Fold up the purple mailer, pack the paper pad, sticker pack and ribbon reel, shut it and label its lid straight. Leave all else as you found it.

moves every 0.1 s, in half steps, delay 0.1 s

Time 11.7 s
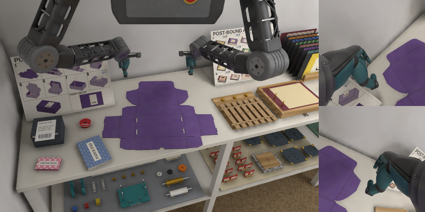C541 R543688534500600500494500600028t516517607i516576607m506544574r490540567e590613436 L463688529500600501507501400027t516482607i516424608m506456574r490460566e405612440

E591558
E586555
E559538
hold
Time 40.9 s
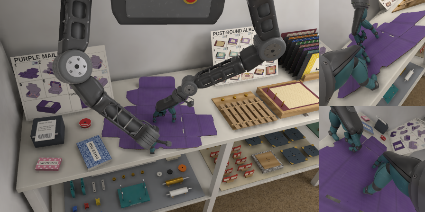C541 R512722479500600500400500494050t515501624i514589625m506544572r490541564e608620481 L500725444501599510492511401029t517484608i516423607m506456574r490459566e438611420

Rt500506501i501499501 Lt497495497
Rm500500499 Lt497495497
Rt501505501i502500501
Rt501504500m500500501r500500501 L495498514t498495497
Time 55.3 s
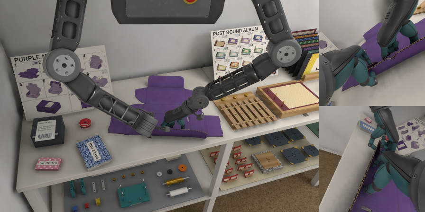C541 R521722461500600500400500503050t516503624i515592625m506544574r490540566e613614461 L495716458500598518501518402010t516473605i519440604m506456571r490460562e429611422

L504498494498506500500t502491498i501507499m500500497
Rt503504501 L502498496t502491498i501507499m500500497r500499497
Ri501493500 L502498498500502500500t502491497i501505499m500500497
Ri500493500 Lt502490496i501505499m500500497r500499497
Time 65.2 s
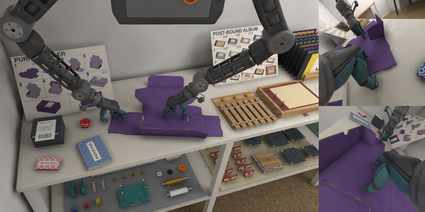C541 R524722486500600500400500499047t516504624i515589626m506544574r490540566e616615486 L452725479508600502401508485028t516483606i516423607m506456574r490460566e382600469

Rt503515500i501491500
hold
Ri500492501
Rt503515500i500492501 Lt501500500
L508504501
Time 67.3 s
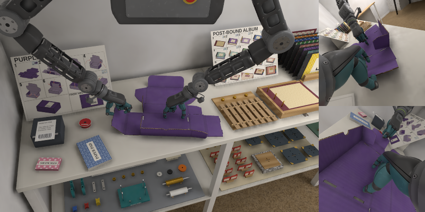C541 R524722486500600500400500498048t516503625i515588626m506544574r490540566e616615486 L462711479507600502401507485029t516483607i516423607m506456574r490460566e378596470

Lt502496498
Ri500499500
Ri500499500 Lt501500500
Ri499500500
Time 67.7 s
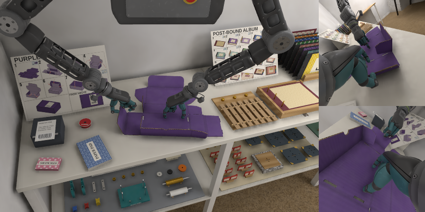C541 R524722486500600500400500498048t516504625i515589625m506544574r490540566e616615486 L465710479507600502401507485024t516479605i516423607m506456574r490460566e378596470

Rt503511500 Lt501502501
Lt501503501
L508508497t501496501i501507500
Ri500500501 L520512497498500500500t501490501i501512501
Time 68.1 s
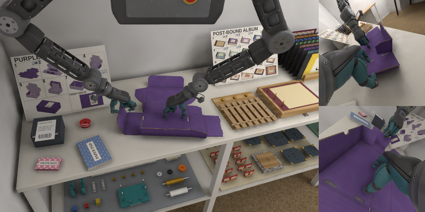C541 R524722486500600500400500498048t516504624i515589625m506544574r490540566e616615486 L465710479507600502401507485026t516481605i516424607m506456574r490460566e378596470

Rt503510500 L532518498498500502500i501511501
Ri500501500 L536522498500500504500i501507500
Ri500502500 L522528498500500506500t502496503i501505500
L502524498499500508500t500508503i501504498r500500499
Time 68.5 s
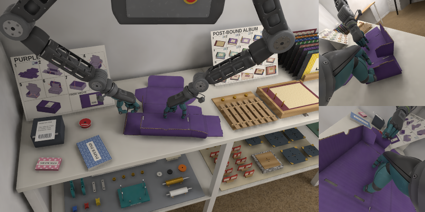C541 R525722486500600500400500498047t516505624i515591625m506544574r490540566e616615486 L471713478504600501401504485007t517468605i518436608m506456574r490460566e382601471

Rt502508501i499500500 L496508500500500504500t500500499i501508496m500500497r500500497
Rt502507501 L480504497498500504500t500493495i502511493
L468502496498500504500t501490495i502510494m500500497r500500497
Rt503506501 L478502497t502489496i502510497m500500497r500500497
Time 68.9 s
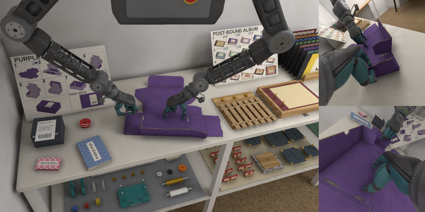C541 R524722486500600500400500498047t516505624i515590625m506544574r490540566e616615486 L467714478500600500401500485001t517468604i520447602m506456570r490460563e381600471

L492500497t500500502i498492505m500500503r500500503
L500500498t500501503i497489507
Rt503506500 Li498489506m500500504
Li500502502m500501504
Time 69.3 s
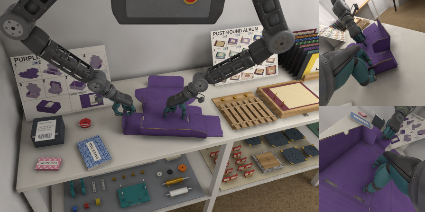C541 R524722486500600500400500498047t516505625i515590625m506544574r490540566e616615486 L467714478500600500401500485004t517468606i518441607m506455572r490460565e381600471

Rt503505500 Li500505500m500501502
Li500506500
Li500505500m500500499
Rt503504501i500502500 Li501505500
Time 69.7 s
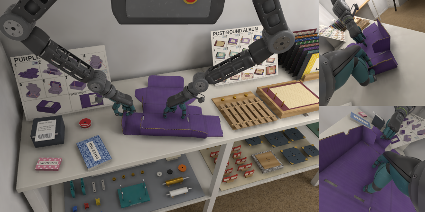C541 R524722486500600500400500498047t516504624i515590625m506544574r490540566e616615486 L467714478500600500401500485002t517468607i519445608m506456575r490460566e381600471

Lt501495498i501503498m500500499r500500499
Rt502504501 Lt501490495i501506495m500500497r500500497
Lt502485492i502510492
Rt502503501 L502494500t502485491i502509493m500500497r500500497
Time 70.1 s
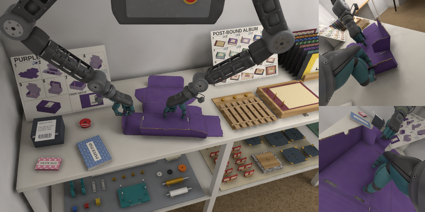C541 R524722486500600500400500498048t516504624i515590625m506544574r490540566e616615486 L466714478500600500401500485000t517466606i520451605m506455573r490460564e381600471

L514466499t502483491i502510494m500500497r500500497
Ri499503500 L530442498500500502500
Rt502503501 L554436498499500510500m500500497r500500497
Ri499504500 L572444497497500518500m500500497r500499497
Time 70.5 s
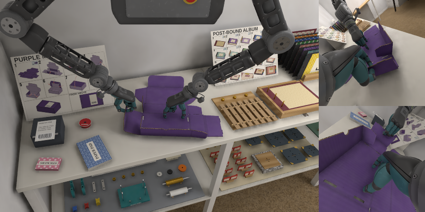C541 R524722486500600500400500498048t516504625i515589626m506544574r490540566e616615486 L470706478498600500401498486000t517465607i520451606m506454571r490460560e379598472

L588460498495500522500t503483490i502510492m500500497e545552523
Rt502502500i499505499 L592478498496500524500m500500497r500499498e567570523
R508524499i500506499 L592500498496500524500t503484491i502512491m500500497r500499498e585578518
L582514498497500522500i503513489m500500497e587572514
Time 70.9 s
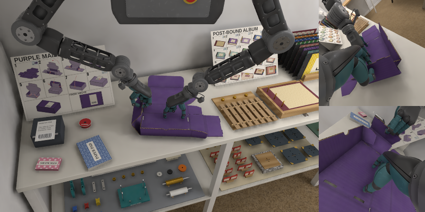C541 R524722486500600500400500498048t516504625i515589626m506544574r490540566e616615486 L487699477482598498403482485000t516464606i519448608m506454567r490458557e388607476

L550512499
Ri500506500 L518506499500500504500t504486494m500500498r500499499
Rt502500500
Li504516487m500501498
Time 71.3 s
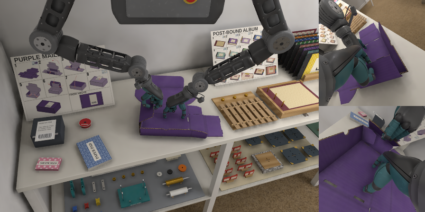C541 R524722486500600500400500498048t516504625i515590626m506544574r490540566e616615486 L496701477474597496405474485000t516464605i519446609m507454564r490457556e400617477

hold
Rt502499500i500507499 L486500501500500494500t502492497i502511493
Rt502498501 L456494501503500480500t500499500i500502499m500499501
R506506496500502500500i500507499 L426486501504500468500t500502500i499498500
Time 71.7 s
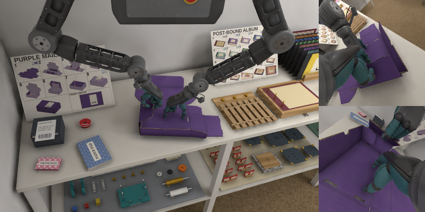C541 R524722486500600500400500498048t516504624i515591626m506544574r490540566e616615486 L494701477477597497404477485000t516464605i520446609m507455563r490457555e399616477

R513464491500506500500t502497500i500503499 L408480502504498468500t500504501i499496500
R523428482500514502500i500497500 L418474502504498474500t500508500i499488499m500500502r500501502
R536424472502526502500t498499500i500495501 L436468502503500482500t499517502i498482499m500501504r500501505
R544446467502536502500t497500500 L468462494501504488500t499517510i497472510m500501505r500501505
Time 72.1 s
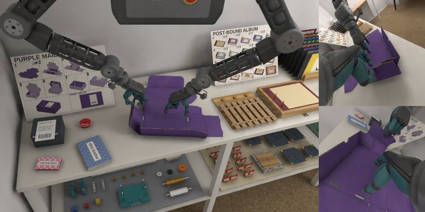C541 R528711483500600500400500509053t518501625i515594625m506544574r490540566e624608476 L476695478498600500401498485014t516473606i518435608m507454565r490458557e378596473

R555468464500538500500i500498500 L516460477500512494500t499520517i497477517m500500505r500501505
R554480466500538500500 L557466464500518498500t501517516m500501505r500501505
R556484466502540500500 L581482461500518500500t501511509m500501504r500501505
R553484463502540500500 L589496462500514500500i500498501m500502504
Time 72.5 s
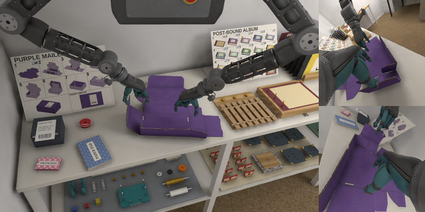C541 R539705476499600500407499536051t515502625i515592625m506544574r490540566e628597452 L485688472501600500400501495047t516496624i515412625m507456572r490459564e380599474

R553486461502538500500 L591506462500510502500t500501500r500501502e564570506
R544488465502534498500 L578510469500508500500
R530494472500524498500 L547516481500506500500t499501500
R513498483500516498500 L519520491
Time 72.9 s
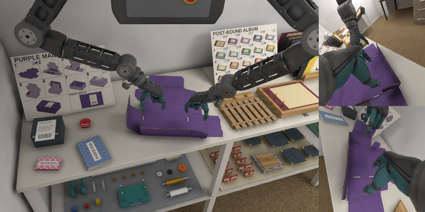C541 R549702468499600500417500556051t515502625i515592625m506544574r490540566e620585429 L501690465500600500400500501048t515497624i515410625m507457574r490460566e392611475

R507500488502512498500e476486468 L508522497
R507500484502510500500e487488479 L510524495
R507500484500510500500e497490490 L508524495
R507500484498510500500e504494500 L510522497
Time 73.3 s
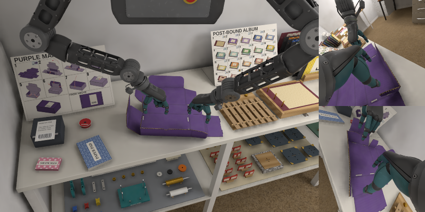C541 R550702466500600501421499562051t515502625i515592625m506544574r490540566e617583425 L503694464500600500400500502049t515497625i515410625m507457574r490460566e394613474

R505500482500512500500e512494507 L508524495500502500500
R506500472500518500500e515496511 L508544495
R503500460502526500500e519500517 L504566494
R504498448502532502500e517504519 L504580494
